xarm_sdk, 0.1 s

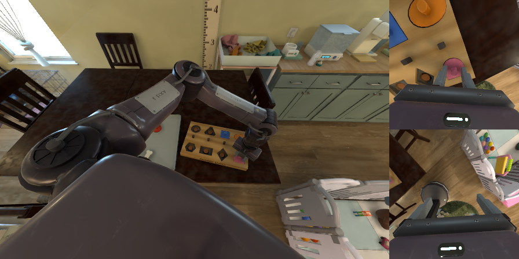R 431 -410 300, 0 0 -100, 0 -100 0, 110. L 463 -2 50, 0 0 -100, -12 -99 0, 34. Base. Head 35 55. Camera 116 38 674, 47 33 -82, 57 -82 0
right.set_servo_cartesian([430.7, -409.6, 300.4, -179.9, 0.1, 0.0])
right.set_gripper_position(850)
left.set_servo_cartesian([463.3, -2.0, 50.4, 180.0, 0.1, -7.0])
left.set_gripper_position(260)
base.move(0.0, 0.0, 0.0)
head.move(34.7, 55.0)

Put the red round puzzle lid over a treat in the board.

right.set_servo_cartesian([430.6, -409.7, 300.4, -179.9, 0.1, 0.0])
left.set_servo_cartesian([463.4, -1.0, 54.1, 180.0, 0.0, -7.0])
base.move(0.0, -0.1, 0.0)
head.move(34.6, 55.0)
